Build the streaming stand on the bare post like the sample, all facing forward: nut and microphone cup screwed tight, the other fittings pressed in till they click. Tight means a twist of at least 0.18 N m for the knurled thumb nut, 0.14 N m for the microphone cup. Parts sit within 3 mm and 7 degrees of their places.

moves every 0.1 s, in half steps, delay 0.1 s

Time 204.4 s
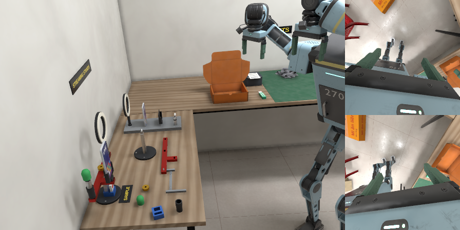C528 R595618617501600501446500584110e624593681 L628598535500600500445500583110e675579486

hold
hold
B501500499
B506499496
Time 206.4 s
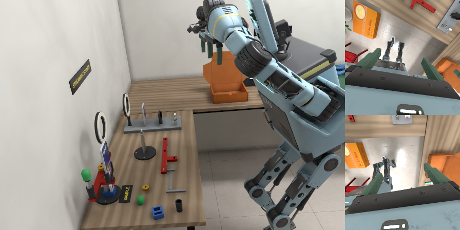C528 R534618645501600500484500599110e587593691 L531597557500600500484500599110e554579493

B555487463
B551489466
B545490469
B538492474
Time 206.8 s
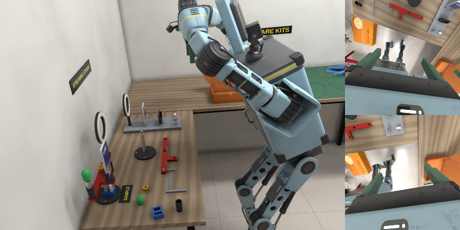C528 R520618656501600500495500600110e578593697 L508598569500600500494500600110e524579503

B530493479
B523495484
B515497490
B507499496
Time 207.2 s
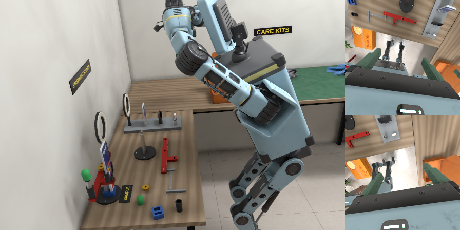C528 R514618662501600500500500600110e574593699 L498598576500600500499500600110e511579509

hold
hold
hold
hold
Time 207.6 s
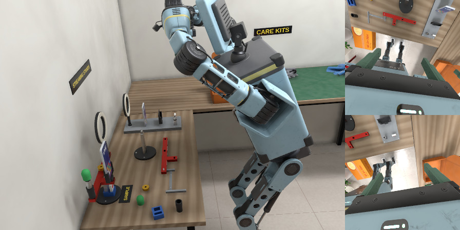C528 R515618661501600500500500600110e574593699 L498597575499600500499500600110e510579509

hold
hold
hold
hold
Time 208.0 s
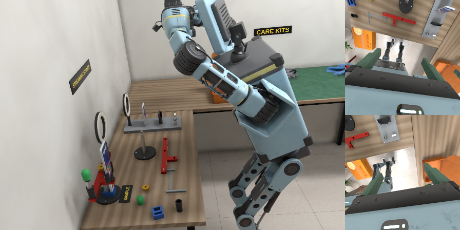C528 R514618661501600500500500600110e574593699 L498597575499600500499500600110e510579509

R499502502
R498506506
R498514513499502502500e504516508
R495524521498502503500e509526511
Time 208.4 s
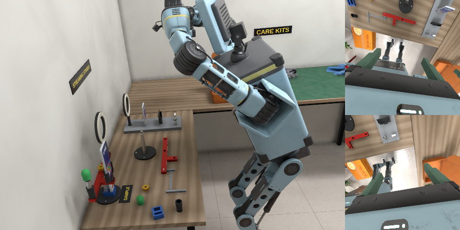C528 R514619663500600500501500600110e574595700 L498597575499600500499500600110e510579509

R493532524498502503500e509534516
R491540528495500504500e508542517
R488548528495498504500e506550519
R486558524495498504500e499560519
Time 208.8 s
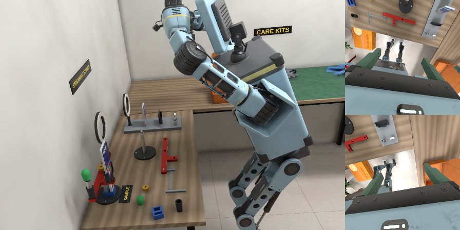C528 R512628669498600496501504600110e576604704 L498597575499600500499500600110e510579509

R480562518497496505500e495564518
R475566512497492505500e487566515
R472570502497488505500e482566512
R470570491498486506500e474568509
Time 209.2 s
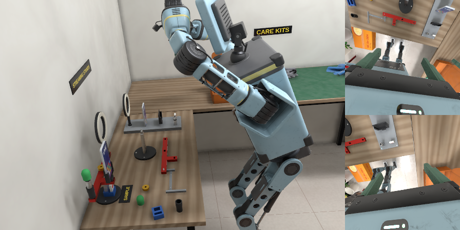C528 R507643671494600493495507600110e573619707 L498597575499600500499500600110e510579509

R465566481500482507500e466564503
R463560469500480507500e460558502
R463558462501478506500e453554497
R462546460503478507500e451544493
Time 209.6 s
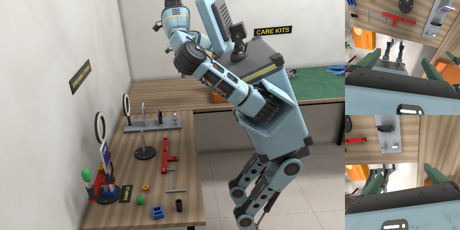C528 R499656665490599492479506598110e565632707 L498597575499600500499500600110e510579509

R466540457503478507500e455538491
R471532458504480508500e461530490
R474526460504482508500e464522489
R479520466503484507500e470520491
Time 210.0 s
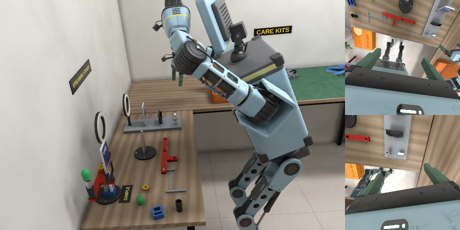C528 R493664656486599493464502593110e555639705 L498597575499600500499500600110e510579509

R485512473502488504500e476512493
R491508482501492503500e485504494
R494502491501496503500
hold
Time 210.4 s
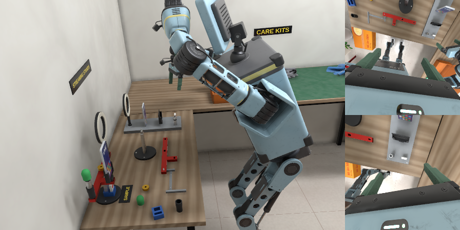C528 R490666651484598493458500591110e551641704 L498597575499600500499500600110e510579509

hold
hold
R504526501498508503460 L497512486499484502460e507488476
R507554500497516508460 L493526471499468504500e506486453
R509576501495522514460 L489538456500452507500e500494440
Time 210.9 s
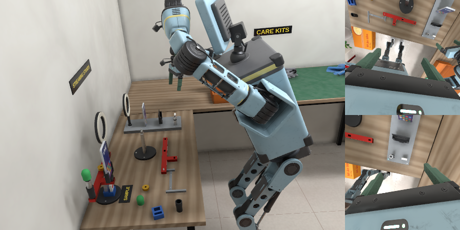C528 R490670652482598492462500592100e556639705 L497599574498600500491500600099e511577504

R506590502495526518463 L487544448498442506500e498502436
R502600501495528518500 L485548444497438505500e499504438
R494602501495528518500 L485548444495438507500e502504441
R489600502498528518500 L485550444495438507500e507502444
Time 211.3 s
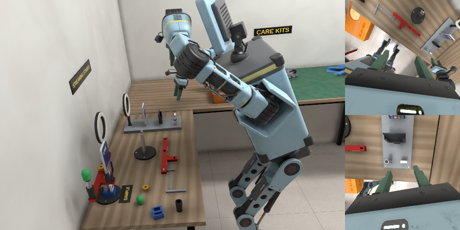C528 R491690652469595494481500598056e566635707 L495609562494600497451500587070e511578490

R486592503498526518500 L486550442495438507500
R486570503497520515500 L488548440494438505500
R489548502500516510500 L489546442493438503500
R493526500 L488548443493438503500
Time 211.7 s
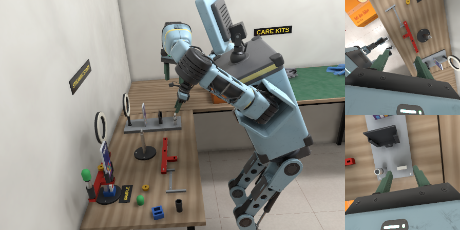C528 R489708652457590499498501600056e565642707 L492620549493599489416500555070e512579480

L488548443493438503500
R499500502500500500500 L491548443492438502500
L490548444492438502500
R500500500 L490548444492438502500
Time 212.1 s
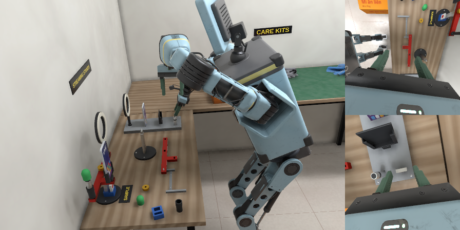C528 R488710652456590500500500600056e564643706 L489631537498598482401500511070e513581473

L490550444493438500500
L491550446492438497500
L491548446492438497500
L491548446492438497500
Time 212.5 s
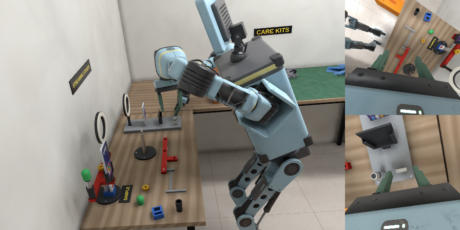C528 R488710652456590500500500600056e564643706 L487642525509597478407501464070e513585465

L493548447492438497500e505518467
L492550448493438495500e505520467
L492550448495438494500e507522466
L492550448496440495500
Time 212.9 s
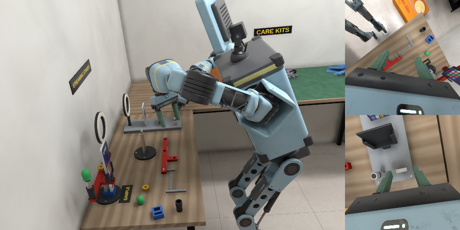C528 R488709652456590500500500600056e564643706 L486653513522596480434500425070e514590458

L491548450496440495500
L490548452497438493500
L490550452497438493500
L491550453498438492500
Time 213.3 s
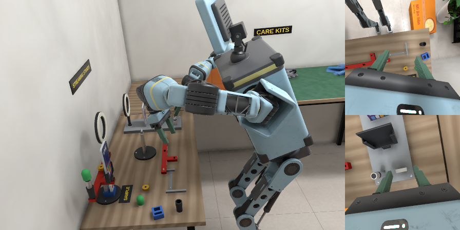C528 R488710652456590500500500600056e564643706 L484664502534594492475500403070e516597450

L491550453498438492500
L488550453500440493500e518556452
L487550455502440494500
L486550454503438492500
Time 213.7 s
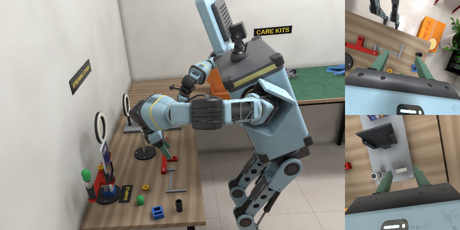C528 R488710652456590500500500600056e564643706 L482673493539592506516500401070e519605442

L485548455503438492500e528548459
L485552455502438494500e531548463
L485552455503440495500
L483550454505440496500
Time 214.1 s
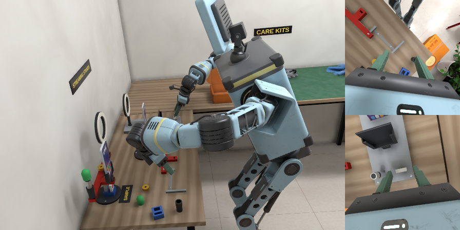C528 R488709652456590500500500600056e564643706 L479686481535589529564500423070e527617432

L483554454506438495500
L482552456507438497500e540540470
L482552456507438497500e538540473
L480554455507438497500
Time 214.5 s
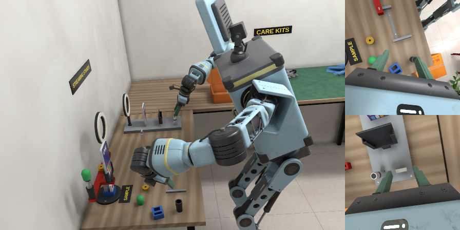C528 R488710652456590500500500600056e564643706 L475698472520586546592500460070e535626426

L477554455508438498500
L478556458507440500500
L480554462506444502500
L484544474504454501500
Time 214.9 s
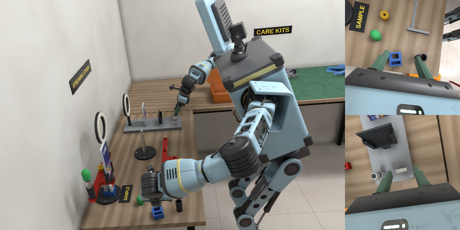C528 R488709652456590500500500600056e564643706 L471708463500583555600500500070e540630423

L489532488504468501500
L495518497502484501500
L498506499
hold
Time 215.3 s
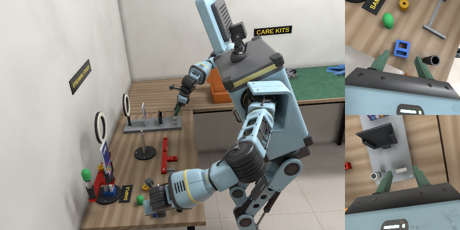C528 R488710652456590500500500600056e564643706 L468716459485582556597500526070e543633421

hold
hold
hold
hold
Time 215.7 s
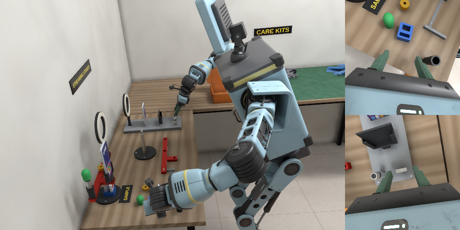C528 R488710652456590500500500600056e564643706 L468716459485582555597500526070e543633421

L495496518500502500500
L488492538500504500500
L483490554500506500500
L479494558500506500500
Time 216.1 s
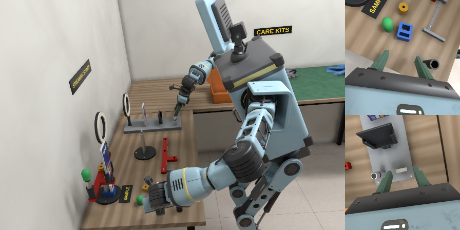C528 R488710652456590500500500600056e564643706 L467715465486582556597500524070e540632423

L483502549500506500500
L490510532
L496510517500502500500
hold
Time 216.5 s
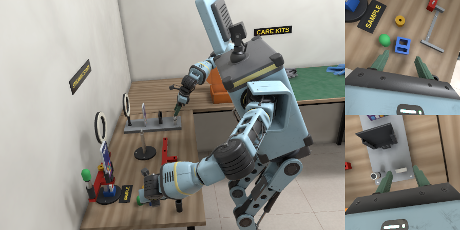C528 R488710652456590500500500600056e564643706 L464715474489582556598500520070e535633425

hold
hold
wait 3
R474502502500500493500
R450502502499500484500
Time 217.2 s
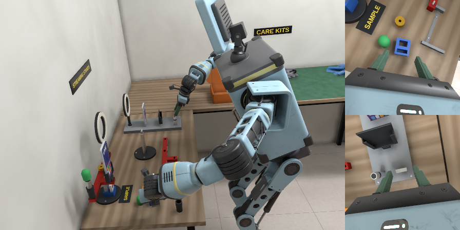C528 R488710652457590500500500600056e563645706 L464716474489582556598500520070e535633426

R444502500498500482500
R454500500500500483500
R474500499
hold
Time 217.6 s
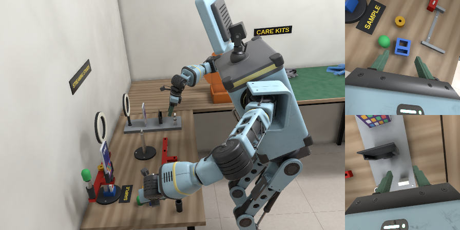C528 R477710652469595499500501600056e553655701 L463716474489582556598500520070e535633426

hold
hold
hold
R499500497 L499500497
R499500494 L502500494 B500499499
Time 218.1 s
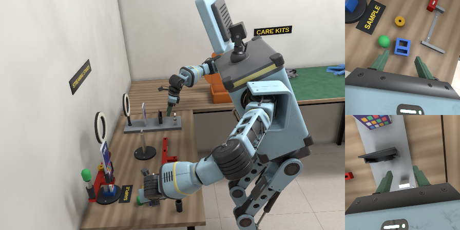C528 R476710652468595500500500600056e553655701 L464716474489582556598500520070e535633426

R497500491 L504500488 B500497498
R496500485 L504500483500498500500e508494496 B499495496
R494500481500498500500 L504498481 B499494495
R491500477500496500500 L507498476500498500500 B500492494
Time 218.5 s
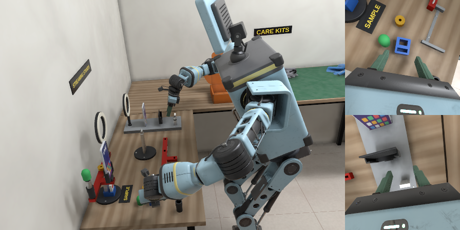C528 R477710652469595500501500600056e553656702 L464716474489582556598500520070e535633427

R489500470 L509500470500496500500 B500491493
R487502467500498500500 L508502467 B499490492
R487500462500496500500 L509500462500496500500 B499489492
R487498459500496500500 L511500459500496500500 B499488491
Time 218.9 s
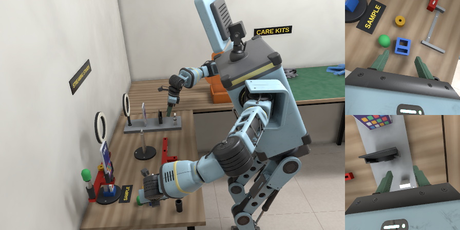C528 R476710652469595500501500600056e551662704 L464716474489582556598500520070e536633431

R486500457500496500500 L512500455500496500500 B499487490
R483502454500496500500 L511500452500496500500 B499486488
R482502451500494500500 L514500449500496500500 B499485488
R484500450500494500500 L514500449500494500500 B499484488
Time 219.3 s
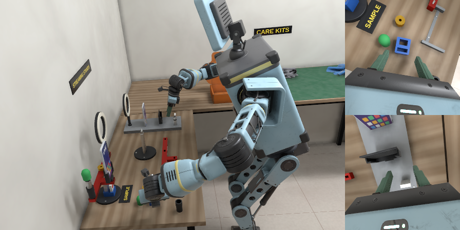C528 R476710652469595500500500600056e548667705 L464716473489582556598500520070e537633436

R483500447500496500500 L513500446500494500500 B499484488
R483500447500496500500 L514500444500496500500 B499484487
R483500444500494500500 L514500444500496500500 B499484487
R481500446500494500500 L514500444500494500500 B498483487
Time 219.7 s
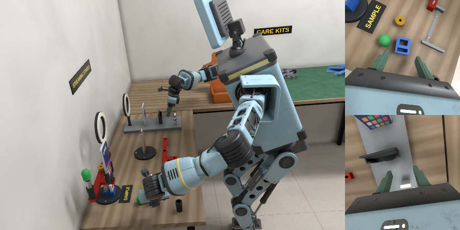C528 R476710651469595500500500600056e545671707 L464715473489582556598500520070e538634443

R483500447500494500500 L514500444500494500500 B498483487
R484500450 L515500447500494500500 B499484488
R482500449500496500500 L512500447 B499485488
R482500449500494500500 L512502447498496499500 B499485488
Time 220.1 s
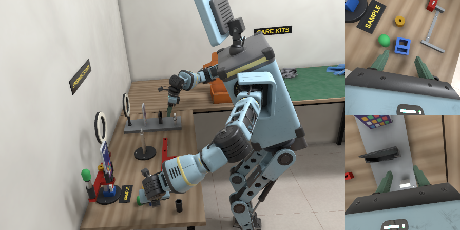C528 R476710652469595500500500600056e543674708 L464715473488582556598500520070e538635451

R484500453 L512502450500494500500 B499485489
R488500458500496500500 L513500456 B499486490
R487500459500496500500 L511500459500496500500 B499488490
R486500461500496500500 L508500460 B499489491
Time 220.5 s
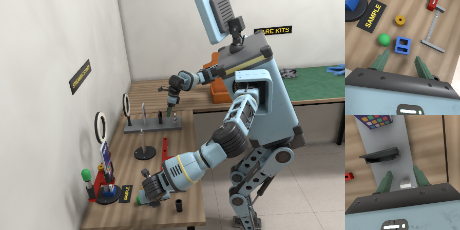C528 R476710652469595500500500600056e542675709 L464715474489582557598500520070e537635457

R488500465500496500500 L508502464500496500500 B499490492
R490500472 L508500471 B500491493
R493500475500498500500 L506500473500498500500 B500492494
R493500478 L505500479500498500500 B499493495
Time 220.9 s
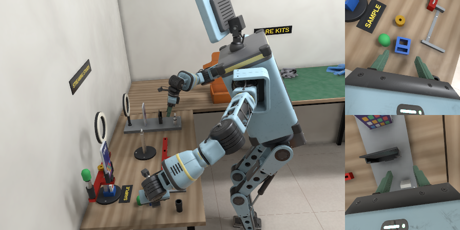C528 R476710651469595500500500600056e541675709 L464715473488582556598500520070e536635462

R494500484500498500500 L504502483 B499495496
R498498489 L504500488 B500497497
hold
hold
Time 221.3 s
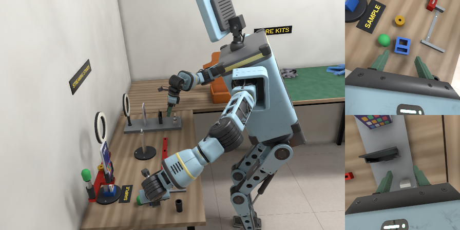C528 R476710652469595500500500600056e541676709 L464715473489582557598500520070e535636464

R498500499
L501500498
hold
hold
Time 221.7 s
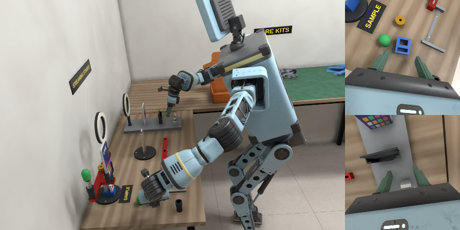C528 R476710651469595500500500600056e541675709 L464716473489582557598500520070e535636464

L504498501500516500506
L511494502500532500500
L515492503500546500500
L519490504502556501500
